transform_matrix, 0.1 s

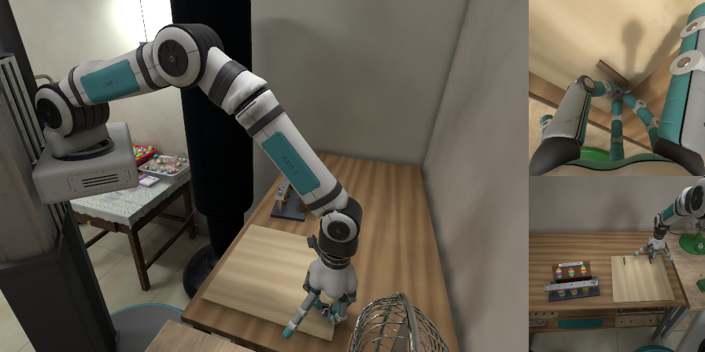R 497 -458 31, 0 1 -100, 49 -87 -1, 22, tips 0 -19 146, 113 -36 129, 11 15 146, -11 16 147, -113 -37 129. Camera 169 -811 612, 38 80 -46, 90 -43 1
matrix: 0.873 0.489 -0.002 0.497 0.489 -0.872 0.006 -0.458 0.001 -0.006 -1.000 0.031; gripper: 0.022; thumb: 0.000 -0.019 0.146; index: 0.113 -0.036 0.129; middle: 0.011 0.015 0.146; ring: -0.011 0.016 0.147; little: -0.113 -0.037 0.129

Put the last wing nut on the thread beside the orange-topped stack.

matrix: 0.873 0.488 0.000 0.497 0.488 -0.873 0.005 -0.457 0.002 -0.004 -1.000 0.024; gripper: 0.021; middle: 0.011 0.014 0.146; ring: -0.010 0.015 0.147
